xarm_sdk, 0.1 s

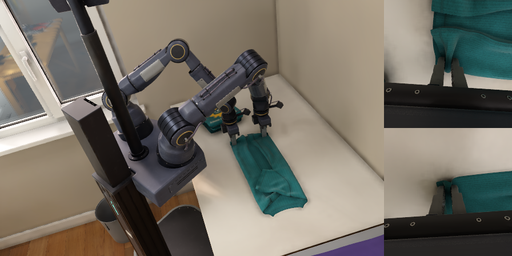R 512 -222 16, 0 0 -100, -55 -83 0, 11. L 387 -139 17, 0 0 -100, -55 -84 0, 11. Base. Camera -436 -996 1048, 46 65 -60, 70 -68 -20
right.set_servo_cartesian([512.3, -222.4, 16.1, -179.9, 0.1, -33.5])
right.set_gripper_position(86)
left.set_servo_cartesian([387.2, -138.9, 16.6, -179.8, -0.1, -33.2])
left.set_gripper_position(88)
base.move(0.0, 0.0, 0.0)

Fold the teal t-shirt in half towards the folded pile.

right.set_servo_cartesian([511.6, -222.8, 14.3, -180.0, 0.1, -33.5])
right.set_gripper_position(58)
left.set_servo_cartesian([387.0, -138.7, 14.9, -179.8, 0.0, -33.3])
left.set_gripper_position(62)
